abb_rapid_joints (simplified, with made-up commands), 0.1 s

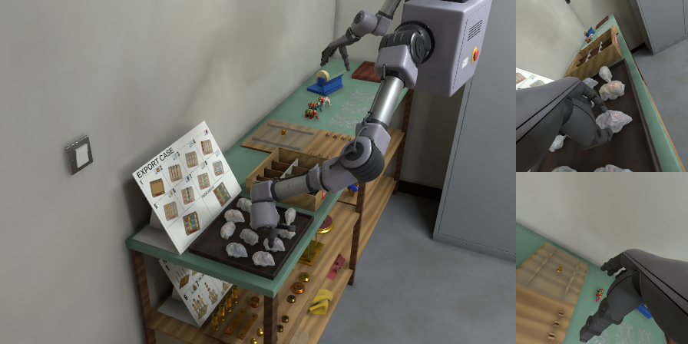R joints -47 140 122 8 -28 133, 507 -299 345, 0 0 -100, 100 0 0, 96, tips 15 -12 123, 26 105 124, 5 106 125, -16 106 122, -40 102 103. L joints -19 52 75 108 -60 -100, 271 499 42, 6 -10 -99, -48 87 -12, 14, tips 14 -27 124, 22 -67 125, 5 -44 72, -11 -40 63, -27 -37 58. Torso joints 670. Base. Camera -467 1587 1081, 51 -69 -51, -81 -59 0
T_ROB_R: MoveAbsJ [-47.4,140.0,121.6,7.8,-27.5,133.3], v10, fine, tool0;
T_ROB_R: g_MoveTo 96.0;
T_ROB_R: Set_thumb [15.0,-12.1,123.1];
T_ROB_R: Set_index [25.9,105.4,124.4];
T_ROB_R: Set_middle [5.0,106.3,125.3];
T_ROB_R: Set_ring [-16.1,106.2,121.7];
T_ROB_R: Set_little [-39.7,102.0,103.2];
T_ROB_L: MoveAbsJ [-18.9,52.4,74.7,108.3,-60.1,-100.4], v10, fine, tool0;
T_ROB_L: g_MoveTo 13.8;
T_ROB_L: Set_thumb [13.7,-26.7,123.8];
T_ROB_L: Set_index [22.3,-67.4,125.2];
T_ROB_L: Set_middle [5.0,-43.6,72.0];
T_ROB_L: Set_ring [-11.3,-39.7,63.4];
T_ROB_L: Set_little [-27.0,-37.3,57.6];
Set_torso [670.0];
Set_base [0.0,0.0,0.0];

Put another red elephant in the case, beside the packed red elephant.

T_ROB_R: Set_thumb [15.0,-12.0,123.1];
T_ROB_L: MoveAbsJ [-18.9,52.5,74.8,108.3,-60.1,-100.4], v10, fine, tool0;
T_ROB_L: g_MoveTo 0.0;
T_ROB_L: Set_thumb [16.7,-48.9,117.2];
T_ROB_L: Set_index [20.4,-46.5,117.7];
T_ROB_L: Set_middle [5.0,-43.6,69.0];
T_ROB_L: Set_ring [-11.3,-39.7,60.4];
T_ROB_L: Set_little [-27.0,-37.3,56.3];
